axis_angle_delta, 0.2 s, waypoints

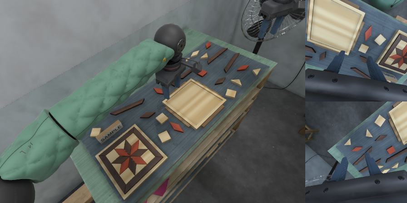R 527 -661 258, -1 0 -100, 46 89 0, 45. L 661 -235 196, 0 1 -100, -10 99 0, 58. Camera 381 61 668, 50 -35 -79, -70 -70 -13

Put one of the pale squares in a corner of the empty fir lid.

right position: -0.3 -1.3 -2.3; rotation: -0.03 -0.04 -1.00 8.1
left position: -2.2 -4.3 -2.2; rotation: -0.91 -0.36 0.22 0.3
